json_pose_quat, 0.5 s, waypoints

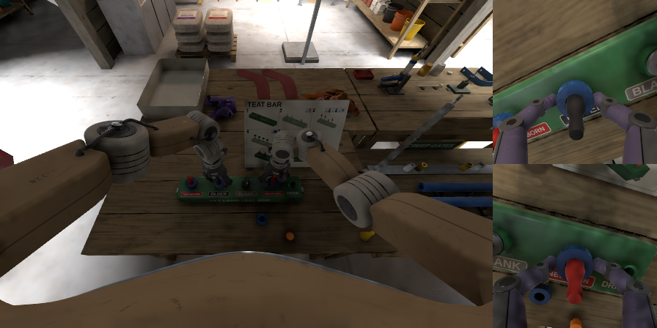R 425 -108 79, 0 1 -100, 21 -98 -1, 42, tips 0 -30 146, 0 29 147. L 422 113 78, 0 0 -100, -38 -92 0, 41, tips 0 30 146, 0 -28 147. Base. Head 0 57. Camera 86 0 737, 54 0 -84, 0 -100 0
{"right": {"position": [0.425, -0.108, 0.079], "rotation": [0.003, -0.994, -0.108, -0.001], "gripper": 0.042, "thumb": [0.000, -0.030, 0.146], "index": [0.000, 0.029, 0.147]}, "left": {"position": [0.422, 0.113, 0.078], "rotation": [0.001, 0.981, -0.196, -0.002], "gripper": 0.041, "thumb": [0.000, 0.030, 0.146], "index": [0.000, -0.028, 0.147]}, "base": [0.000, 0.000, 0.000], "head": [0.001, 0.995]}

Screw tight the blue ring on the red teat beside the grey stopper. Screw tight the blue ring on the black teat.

{"right": {"position": [0.425, -0.108, 0.078], "rotation": [0.003, -0.919, -0.395, 0.001], "gripper": 0.061, "thumb": [0.000, -0.039, 0.146], "index": [0.000, 0.039, 0.147]}, "left": {"position": [0.422, 0.112, 0.077], "rotation": [0.000, 0.995, 0.099, 0.001], "gripper": 0.061, "thumb": [0.000, 0.040, 0.146], "index": [0.000, -0.039, 0.146]}, "head": [0.000, 0.994]}
